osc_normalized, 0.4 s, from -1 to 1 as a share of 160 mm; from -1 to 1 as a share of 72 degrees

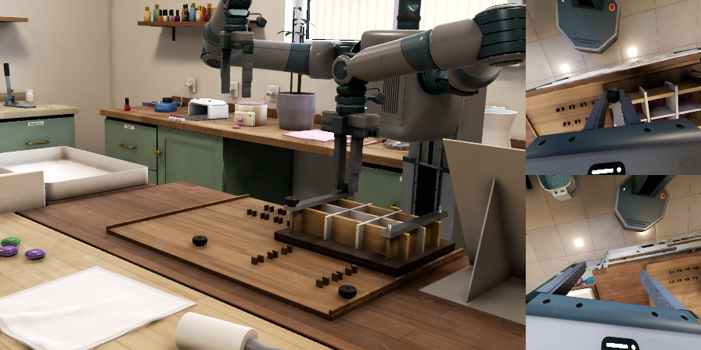R 468 -232 273, 0 0 -100, 0 100 0, 128. L 424 270 104, 0 0 -100, -26 97 0, 29. Base. Camera 1249 1432 425, -46 -87 -21, -89 46 3

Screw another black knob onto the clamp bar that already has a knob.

[0.000, 0.000, 0.000, 0.000, 0.000, 0.000, -1.00, -0.003, -0.002, 0.000, -0.001, 0.001, 0.003, 0.35, 0.000, 0.000, 0.000]
